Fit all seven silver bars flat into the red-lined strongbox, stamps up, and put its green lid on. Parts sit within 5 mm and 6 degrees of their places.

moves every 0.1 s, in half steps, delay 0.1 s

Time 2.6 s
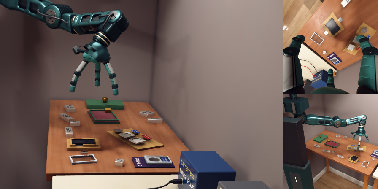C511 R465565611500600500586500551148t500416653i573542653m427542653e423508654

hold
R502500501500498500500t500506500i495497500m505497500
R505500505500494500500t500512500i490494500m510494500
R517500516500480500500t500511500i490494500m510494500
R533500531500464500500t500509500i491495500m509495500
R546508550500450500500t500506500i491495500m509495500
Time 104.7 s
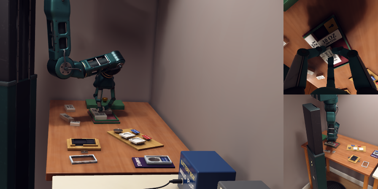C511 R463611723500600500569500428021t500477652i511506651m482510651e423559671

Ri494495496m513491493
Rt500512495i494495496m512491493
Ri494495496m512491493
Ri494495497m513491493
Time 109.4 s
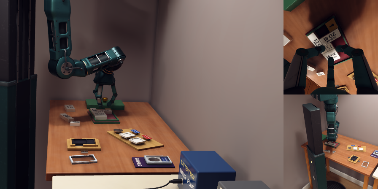C511 R463606723499600499570500429035t500474652i522513652m478513652e424559672

hold
B493500500
B481500500
B467500500
B455500500
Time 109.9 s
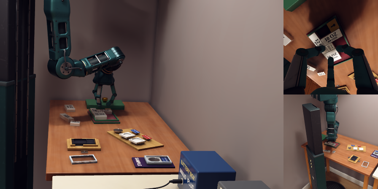C511 R461606724499600500570500429036t500474652i522513652m477513652e421559673

B445500500
B439500500
B435500500
R502500500 B434500500
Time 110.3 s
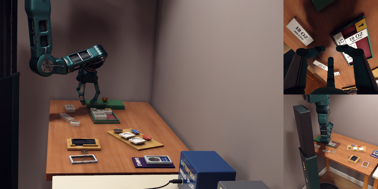C511 R439606730499600499570500429036t500474652i522513652m477513652e400559678

B437500500
B443500500
B451500501
B462500501
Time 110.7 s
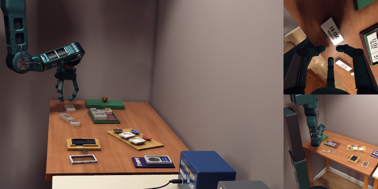C511 R414606736500600499570500429036t500474652i522513652m477513652e375559685

B475500500
hold
hold
hold
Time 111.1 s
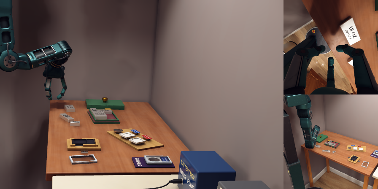C511 R402606739500600499570499429036t500474652i522513652m477513652e363559688

hold
hold
hold
hold
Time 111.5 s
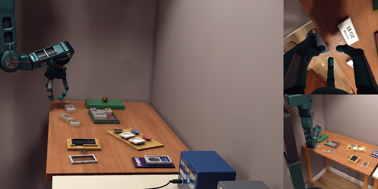C511 R404606739499600499570500429036t500474652i522513652m477513652e364559688

hold
hold
hold
hold
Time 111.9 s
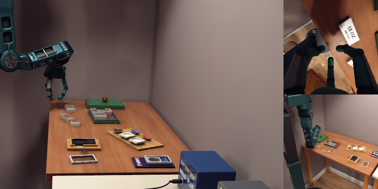C511 R404606739499600499570500429036t500474652i522513652m477513652e364559688

R498498500t500494500i505503500m495503500
R500496500t500488500i510506500m490506500
R503492495500508500500t500484500i514508500m486508500
R509490485500518500500t500483500i516509500m484509500
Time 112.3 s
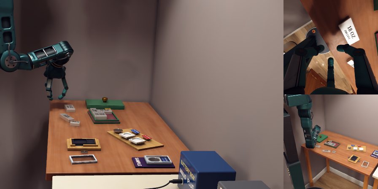C511 R403606739500600499570500429045t500468652i526515652m474515652e364559688

R519492468500536500500t500482500i517510500m483510500
R529496451500554500500t500482500i517510500m483510500
R540498430500570498500t500482500i517510500m483510500
R547500416500580498500t500482500i516509500m484509500
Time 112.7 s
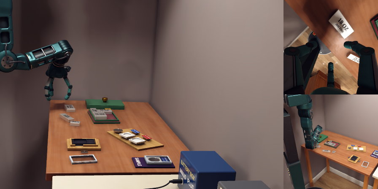C511 R407604733499600500551500414089t500446652i545526653m455526652e361559685

R551502410500584498500t500485500i514508500m486508500
R552504412500584498500
R545512425500578498500
R536520439498566499500
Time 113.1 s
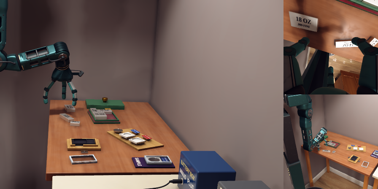C511 R418604715499600501495501400129t500427652i563536653m437536653e354559683

R525526461498546499500
R513528478498526499500
R504522491500512498500
R501512498
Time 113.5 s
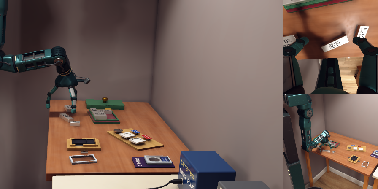C511 R423609706500600500460500408132t500426652i564537653m436537653e351558683

R500504500500500500500
hold
hold
hold
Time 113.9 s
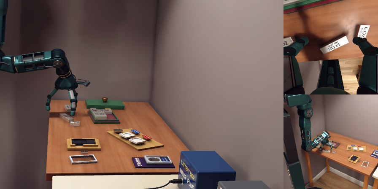C511 R423611706500600500458500409132t500426652i564537653m436537653e350558683

hold
R502504500500502500500
R502508501
R500516502500502500500
R498524500500502500500
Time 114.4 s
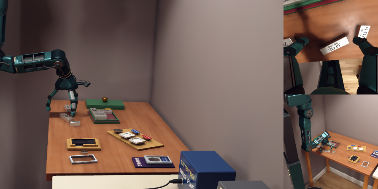C511 R424612706500600500458500409132t500426652i564537653m436537653e350558683

R498528500
R500526500
R500520500
R500512500
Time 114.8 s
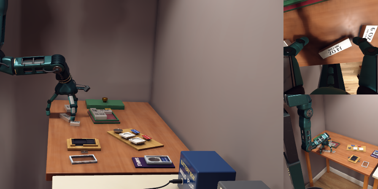C511 R423617706500600500457500410132t500426652i564537653m436537653e350558683

hold
R500502500
Rt500504500i498499500m502499500
Rt500506500i496498500m504498500
hold
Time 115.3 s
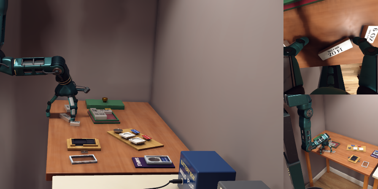C511 R423619706500600500457500410131t500427652i564537653m436537653e350558683

Ri496498500m504498500
Ri496498500m504498500
Rt500501500i496498500m504498500
Rt500502500i501500500m504498500
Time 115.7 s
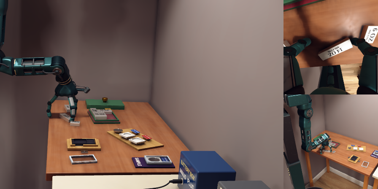C511 R423619706500600500457500410120t500432652i559534653m441534652e350558683

Rt500503500m504498500
Rt500503500m504497500
Rt500503500m504497500
Rt500503500m504497500
Rt500503500m504497500
Rm504497500
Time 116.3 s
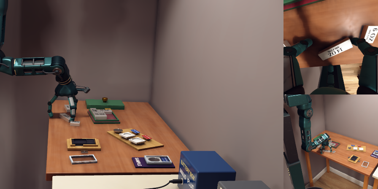C511 R423619706500600500457500410113t500436652i560535653m448530652e350558683

Rt500502500m504497500
Rt500502500m504497500
Rt500503500m504497500
Rm504497500
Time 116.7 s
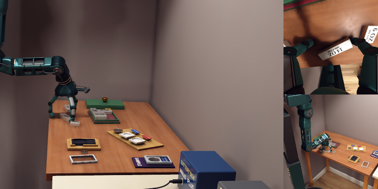C511 R423619706500600500457500410107t500439652i560535653m452527652e350558683

Rt500503500m504497500
Rm504497500
Rt500502500m504497500
Rt500502500m504498500
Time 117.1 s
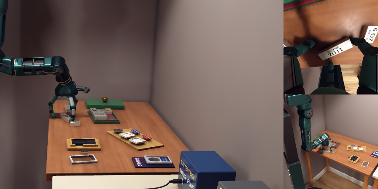C511 R423619706500600500457500410101t500442652i560535653m457525652e350558683

Rt500502500m504498500
Rt500502500m504498500
Rt500502500m504498500
Rt500503500m504498500
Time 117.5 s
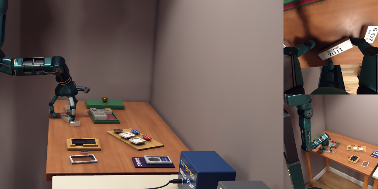C511 R423619706500600500457500410097t500444652i560535653m462522652e350558683

Rt500505500m504498500
Rt500505500m504497500
Rt500505500m504497500
Rt500505500m504497500
